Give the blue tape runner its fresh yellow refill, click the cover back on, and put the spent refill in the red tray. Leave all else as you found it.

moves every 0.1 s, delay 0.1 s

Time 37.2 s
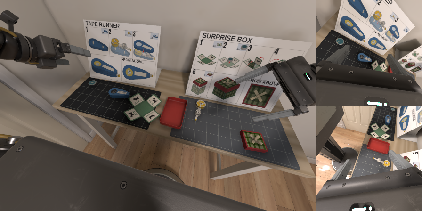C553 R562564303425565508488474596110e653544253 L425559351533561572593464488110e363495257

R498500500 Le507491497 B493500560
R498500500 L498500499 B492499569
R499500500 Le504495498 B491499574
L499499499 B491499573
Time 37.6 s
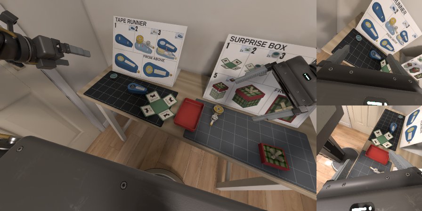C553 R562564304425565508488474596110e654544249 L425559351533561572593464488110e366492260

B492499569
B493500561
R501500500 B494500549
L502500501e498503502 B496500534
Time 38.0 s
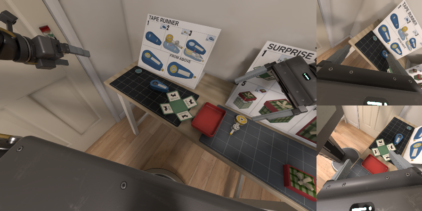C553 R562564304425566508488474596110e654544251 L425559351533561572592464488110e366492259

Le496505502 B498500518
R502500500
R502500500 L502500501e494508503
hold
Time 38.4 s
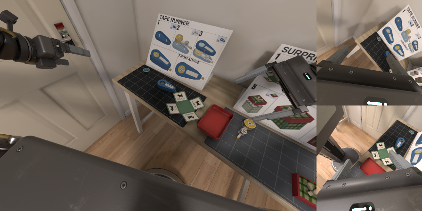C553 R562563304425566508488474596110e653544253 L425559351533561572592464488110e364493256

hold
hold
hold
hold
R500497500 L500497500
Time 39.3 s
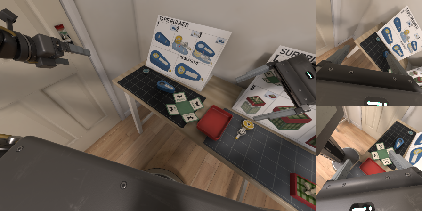C553 R562563304425565508488474596110e653543253 L425559351533561572592464488110e363494257

R500474500e500476501 L500474500e501476497
R500477500e500478500 L500477500e500478499
R500480500e500479500 L500480500e499480501
R500478500e500478500 L500478500e500478500
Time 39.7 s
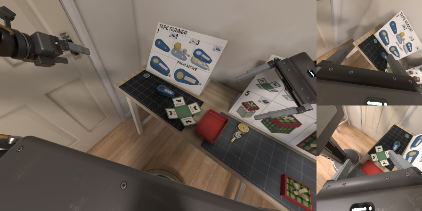C553 R562561304425565508488474596110e653543253 L425557351533561572593464488110e364494256

R500477500e500477500 L500477500e500477499
R500479500e500479500 L500479500e500478500
R500480500e500480500 L500480500e499480500
R500480500e500480500 L500480500e499480500
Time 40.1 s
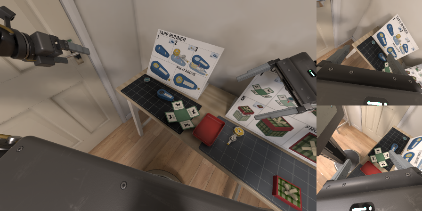C553 R562561304425565508488474596110e653543253 L425557351533561572592464488110e364494256

R500482500e500480499 L500482500e498480502
R500488500e501485499 L500488499e497485504
Le498493503
hold
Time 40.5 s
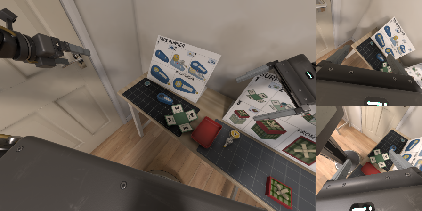C553 R562563304425565508488474596110e653544253 L425559351533561572593464488110e363494257

hold
hold
R500499499
hold
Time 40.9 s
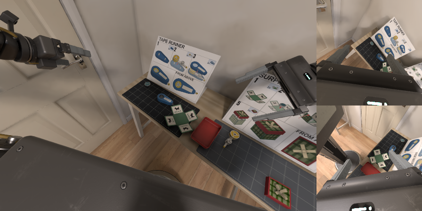C553 R562563304425565508488474596110e653544253 L425559351533561572593464488110e363495257

R498502502500501500500 L500507502501503500500
R496506506499502499497 L501518505502508501500
R491511512498504498500 L502530508502513501500
R487514517497505497494 L502539510503516501500
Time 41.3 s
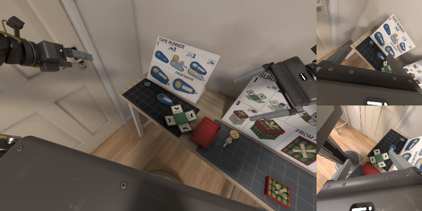C553 R561565305425566509490475596110e652544254 L425564352538560571592465481110e359500260

R485518520497507497500 L503545510503518501500e478551521
R485521522497508497497 L504546509504519502500
R485523522497509497500 L506543508504519502500
R485522522496508496497 L509538509504519502500
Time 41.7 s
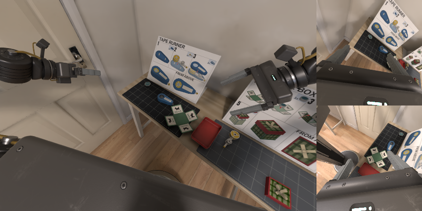C553 R555573313429570513498479598101e649546263 L427582356554558561584468456110e351520268

R484522523496508496500 L511535509504519502500
R483522524497508496497 L514532509504518502496
R483523524497509496500 L518528509504518502500
R484522523497509497500 L520523510504518502494
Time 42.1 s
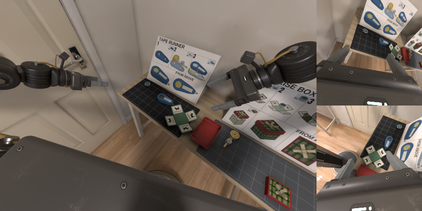C553 R549582323435574517508485598095e642548274 L432596360567556548570473434106e348535277

R485522522496509497500 L523521509504519502500
R485523522496509496495 L525520509503519502497
R484522523497508496500 L526518510503519502500
R484522523497508496497 L527515510504518502497
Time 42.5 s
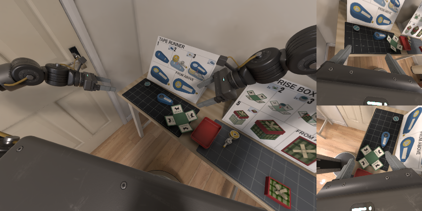C553 R542591332441578520520490597090e634551284 L442605364576556532550479416100e351556289

R484522523497508497500 L529513509504519502500
R484523522497509497497 L530512509503519502497
R484522522497509497500 L531511509503519502500
R484522522496508496497 L532511509504518502497
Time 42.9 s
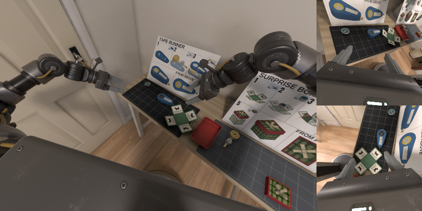C553 R535601342447582523531493595084e624554293 L453611368581557513526484405094e361574304

R484522522496508496500 L533510509504518502500
R484522522497509496497 L534509510504519502496
R485522523497509496500 L534508510504519502500
R485522523497508497500 L534508509504519502497e542488539
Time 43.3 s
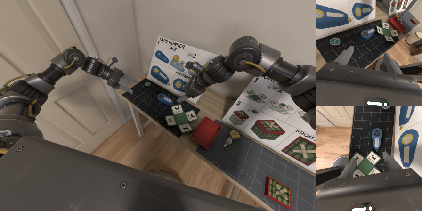C553 R529610351455586524542497591078e613556301 L467615371581558494500490400087e377580320

R484522522497508497500 L534508509504519502500e543478538
R484522522497508496495 L533508510504519502497e547472537
R484522522497508496500 L533508510504518503500e551470534
R484523521497508497500 L533509510504518503496e558469532
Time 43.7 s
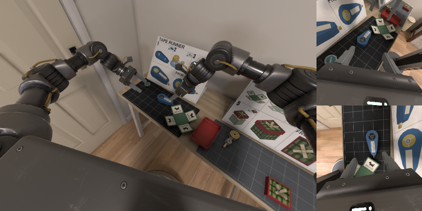C553 R521620362463590524552499585073e596559309 L483619376575561474470496405081e400569339

R484524518498507498500 L533510509504519502500e566468528
R485524516498505498500 L533511509504519502500e576469523
R488522512 L532516506504516502500e570479515
R490519509 L530523501503512502500e556493507
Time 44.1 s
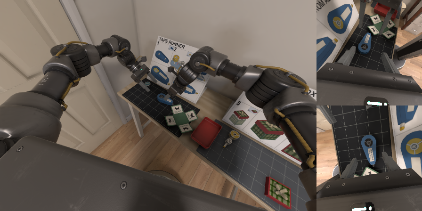C553 R516629368467591523558501581073e586561311 L494622379566564460449499414077e422560347

R492516506 L523527495502507502500e533506502
R493512504 L515525493501503501500e512510500
R495506503 L507517494e500509499
Le497504500
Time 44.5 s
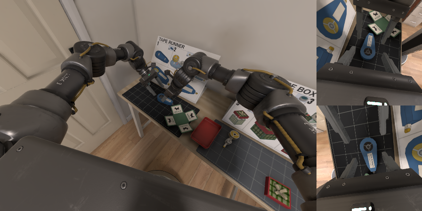C553 R513635370467591523558500581073e580565312 L503632378561566456441500419077e438559349

R500500500
L500500500
hold
R499502500500500500497 L501502499500500500497
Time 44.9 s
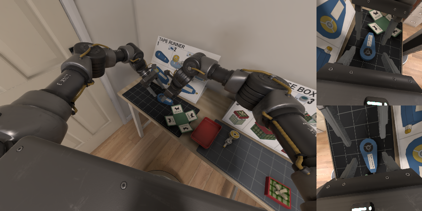C553 R513636370467591524558500581073e579565313 L503633377561566456441500419077e437560349

R498508501 L504507497
R497514502500500500497 L507512495500500500496e499505500
R497519503 L509516494e500507500
R497519504 L508516495e501507499
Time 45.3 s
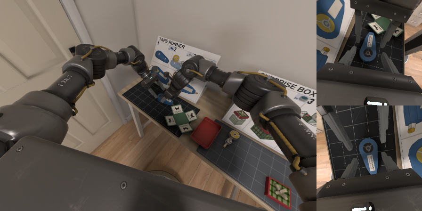C553 R512640371467591523558500581069e578567312 L505636376561566456441500419073e438562349

R498516503 L507514496
R498511501 L504510497
R499505500 L502505499
hold
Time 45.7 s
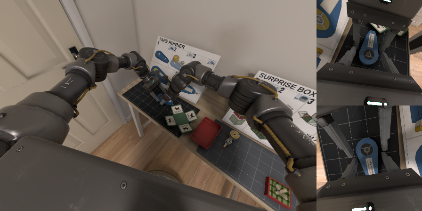C553 R511646372467591523558500581069e575570312 L508641374561566456441500419073e439565348

hold
R500499500500500500460 L500500499500500500460
R500500500500500500460 L500500500500500500460
R500500500500500500460 L500499500500500500460
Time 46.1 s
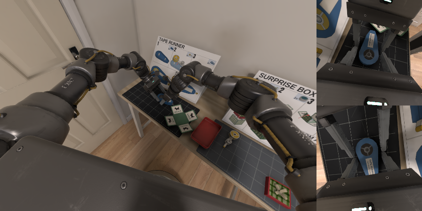C553 R511646372467591524558500581069e575570312 L508642374561566456441500419061e439565348

R500500500500500500460 L500499500500500500490
R500499500500500500460 L500499500500500500490
R500499499500500500490 L500500500500500500490
R500500499500500500490
R500500499500500500490
hold
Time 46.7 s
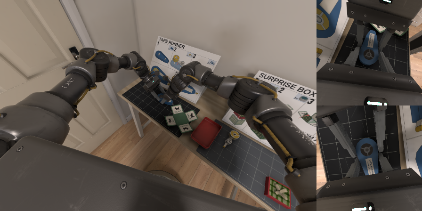C553 R511646372467591524559500581051e575570312 L508641374561566456441500419056e439565348

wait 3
R500501500 L500499500
R500503500 L500498500
R500505500 L500497500
R500506500 L501495500
L501493500
L501493500
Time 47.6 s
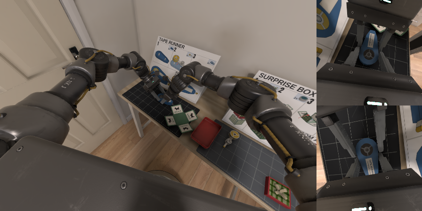C553 R511646372466591524558500581051e575571312 L507641375561567457441500419056e439565348

hold
hold
hold
R501506499
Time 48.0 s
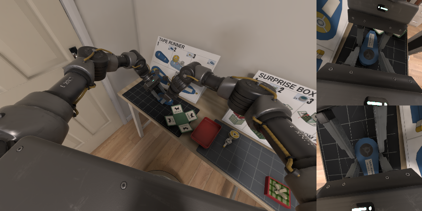C553 R511646373466591524558500581051e575571312 L508639375561566456441500419056e438564349

hold
L500500500
hold
hold
R501504499499500499515
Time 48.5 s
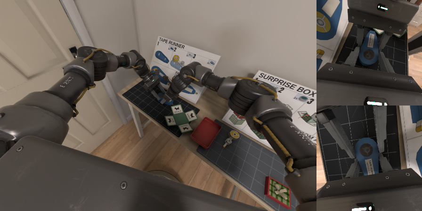C553 R511646373466591524558500581051e575571312 L508639375561566456441501419056e438564349

R501501499 L500499501499500500500
R500499500 L498496502498500499500
R501496502 L495492504498500498500
R500490500 L487491509
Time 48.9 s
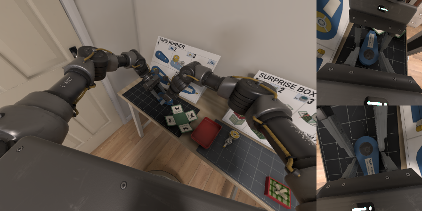C553 R511646372467591524558500581066e575571312 L507638375561565455441500419056e438563348

R499485500 L479493514
R493485504501500500500 L472495519
R487488509501500501497 L470495522
R485492511 L468495524
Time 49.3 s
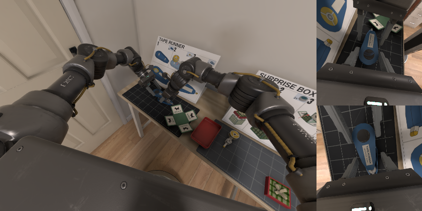C553 R509640373467591524558500581066e574568313 L498636381562564455441500419056e438562349

R488496509501500501500 L470496522
R493498505 L475497517
L483498511
L491499506
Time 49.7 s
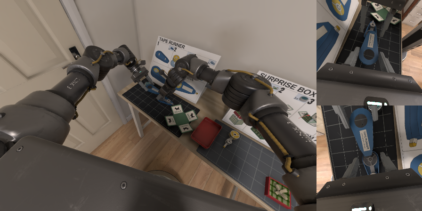C553 R505639376465591525558500581063e569566313 L487634389562564455441500419056e441564348

hold
hold
hold
R500504500
R499507500
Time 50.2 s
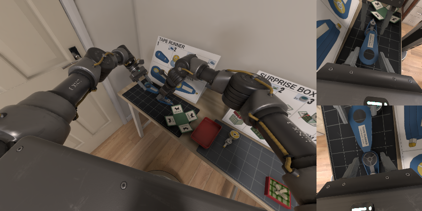C553 R505639376466590525558500581063e568566313 L485634391562564455441500419056e441565348

R499509500
R499508500
hold
hold
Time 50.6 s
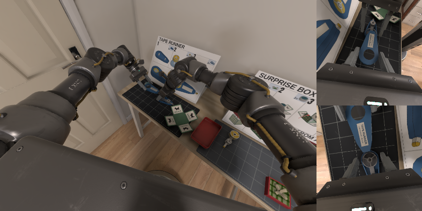C553 R505642376466591525558500581063e567568313 L485634390562564455441500419056e441565348

hold
R500500500500500500474
hold
hold
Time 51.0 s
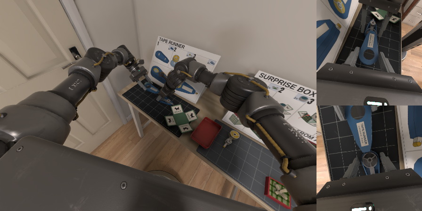C553 R505642377466591525558500581053e567568313 L485634391562564455441500419056e441565348

hold
hold
hold
hold
R500500500500500500504
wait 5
R500493499 L490500500e487496501
R500486499 L480501500e478494501
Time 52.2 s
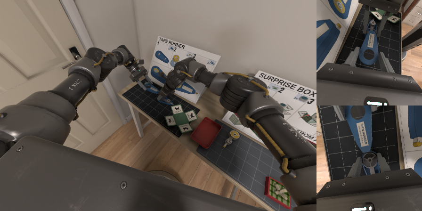C553 R505642377465591525558500581044e567568313 L485634391562564455441500419056e441565348

R500477500 L474500500500499500500e476494500
R500472499500501500500 L476500500e484497500
R500477495499507500500 L485500500
R500485490500514500500
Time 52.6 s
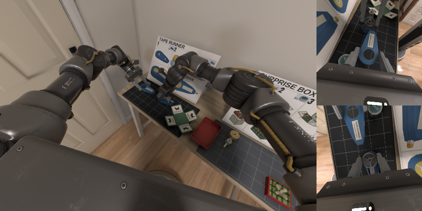C553 R505634376466590525559500581044e569563314 L477634391562564455442500419056e434563348

R499495487500518500500
R499499486500519500500
R499501486500519500500
R498501486500520500500
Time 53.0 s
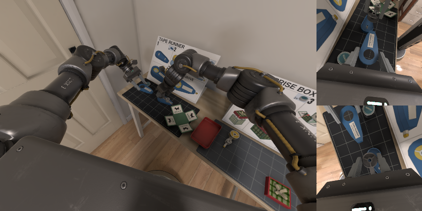C553 R504631372472590532576500565044e572564313 L475634391562564455442500419056e432563348

R499501485500520500500
R499501485500520500500e491497501
R499501485500519500500e490489502
R499501485500519499500e486482503
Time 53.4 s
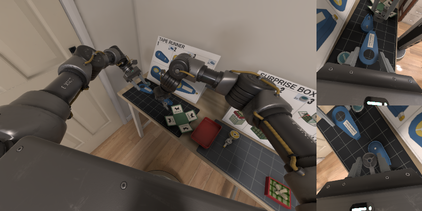C553 R504631366482590539591500542044e571565313 L475634391562564455442500419056e433563348

R499501485499520499500e483480503
R499502485499520500500e480480502
R499507486500518500500e481486501
R500513487500516500500e482493500
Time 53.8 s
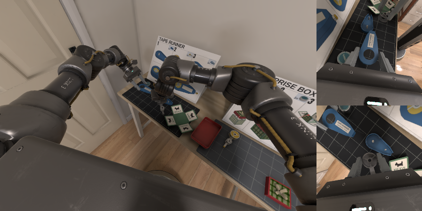C553 R503632360493590542599500515044e565558314 L475634391562564455442500419056e433563348

R500518492500510500500e487497500
R500520497
R501520500
R501518500500500500516
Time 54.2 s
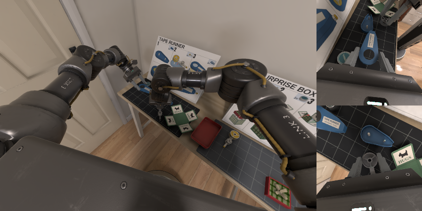C553 R503638357500590543600500500044e559557314 L475634391562564455442500419056e433563348

R500511500
hold
hold
hold
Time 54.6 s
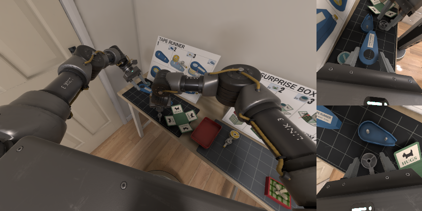C553 R503643357500590543600500500060e559560314 L475634391562564455442500419056e433563348

hold
R502488499
R505477498
R516473493500504500500e512473502
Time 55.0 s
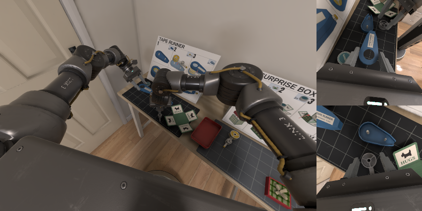C553 R504640356500590543600500500060e559559314 L475634391562564455442500419056e433563348

R529478486499508500500e517465501
R542487480500511500500e523460499
R550495477500514500500e526464497
R555500475499515500500e525470496
